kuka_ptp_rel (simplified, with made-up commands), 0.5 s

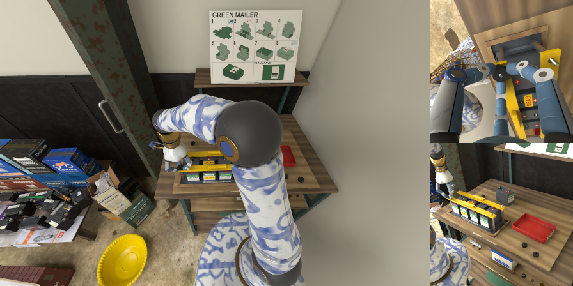R joints -36 21 5 103 -3 57 87, 395 285 988, 0 -1 -100, 71 -70 1, 21, tips 0 -18 146, 15 8 145, -17 9 146. Torso joints 525. Base. Camera 19 149 1548, 67 -3 -74, -4 -100 0

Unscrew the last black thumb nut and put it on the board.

PTP_REL {A1 9.41, A2 0.62, A3 11.54, A4 0.06, A5 -4.70, A6 0.21, A7 -59.93}
GRIP(6.0)
SET_index({index_x 1.0, index_y 0.9, index_z 1.2})
SET_middle({middle_x -0.5, middle_y 0.2, middle_z 1.2})
